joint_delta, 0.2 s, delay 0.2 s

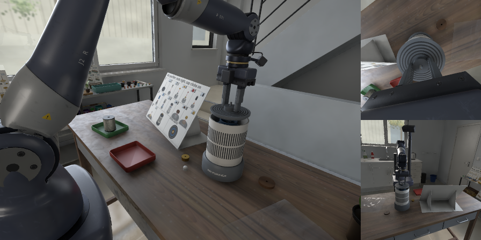R joints 6 38 62 0 80 0, 584 -55 253, -1 0 -100, -10 -100 0, 39. Torso joints 570. Base. Camera 104 -372 438, 59 70 -40, 77 -64 3

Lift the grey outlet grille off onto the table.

R500483453500564500491 B500500500
